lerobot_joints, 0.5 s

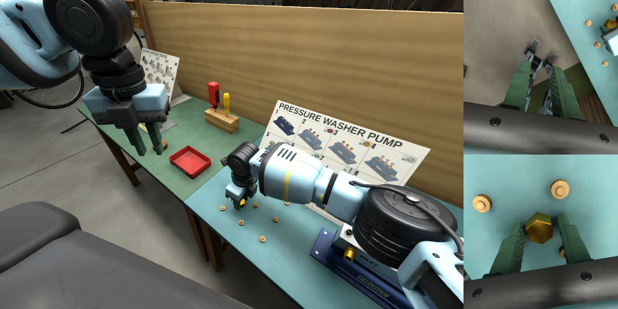R joints 96 -9 -96 62 81 -80 -1, 477 109 17, 0 0 -100, 96 -30 0, 38. L joints 145 62 -100 125 117 -99 88, 352 275 314, 0 0 -100, 42 -91 0, 24. Torso joints 462. Base. Camera 156 28 545, 69 25 -68, 34 -94 0
{"right_j1.pos": 96.1, "right_j2.pos": -9.2, "right_j3.pos": -96.5, "right_j4.pos": 61.5, "right_j5.pos": 80.5, "right_j6.pos": -80.0, "right_j7.pos": -0.5, "right_grip.pos": 35, "left_j1.pos": 145.3, "left_j2.pos": 62.4, "left_j3.pos": -99.7, "left_j4.pos": 125.0, "left_j5.pos": 116.6, "left_j6.pos": -98.7, "left_j7.pos": 88.3, "left_grip.pos": 22, "t1.pos": 462.2, "forward.pos": 0.0, "left.pos": 0.0, "turn_left.pos": 0.0}

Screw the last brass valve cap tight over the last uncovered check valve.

{"right_j1.pos": 96.9, "right_j2.pos": -8.9, "right_j3.pos": -95.8, "right_j4.pos": 62.4, "right_j5.pos": 80.8, "right_j6.pos": -80.9, "right_j7.pos": -0.1, "right_grip.pos": 13, "left_j1.pos": 145.3, "left_j2.pos": 62.4, "left_j3.pos": -99.7, "left_j4.pos": 125.0, "left_j5.pos": 116.6, "left_j6.pos": -98.7, "left_j7.pos": 88.3, "left_grip.pos": 22, "t1.pos": 462.2, "forward.pos": -0.1, "left.pos": 0.1, "turn_left.pos": 0.0}
